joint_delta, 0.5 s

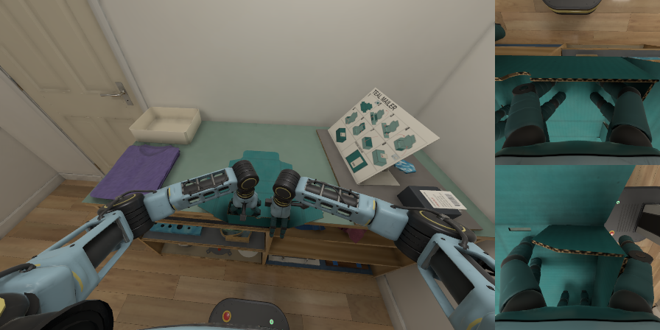R joints 58 30 -82 98 60 -84 -113, 429 -77 12, 2 1 -100, -100 0 -2, 112, tips 19 -67 130, 19 66 131, -19 65 131, -19 -67 131. L joints 51 21 -71 92 54 -93 -26, 435 43 26, 0 0 -100, 0 100 0, 38, tips 18 27 132, 19 -27 132, -19 -26 131, -19 28 131. Torso joints 765. Base. Camera 129 7 615, 68 6 -73, 9 -100 0

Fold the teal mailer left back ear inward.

R496492498476508503486490t500504502i500499500m500500501r500502501 L600499566387567452376499t500499499i500501499m500500500r500498500 B500500500
